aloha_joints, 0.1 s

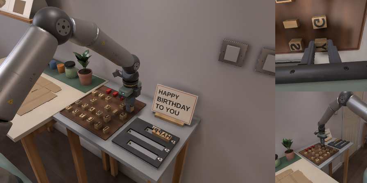R joints -7 48 -12 84 13 49 79, 638 -8 36, 0 1 -100, 100 2 0, 25. Torso joints 496. Base. Camera 15 -483 645, 68 48 -56, 58 -81 2
[-0.125, 0.846, -0.215, 1.474, 0.221, 0.849, 1.382, 0.23, 0.496, 0.000, 0.000, 0.000]

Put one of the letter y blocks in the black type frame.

[-0.112, 0.790, -0.222, 1.511, 0.216, 0.861, 1.363, 0.00, 0.496, 0.000, 0.000, 0.000]
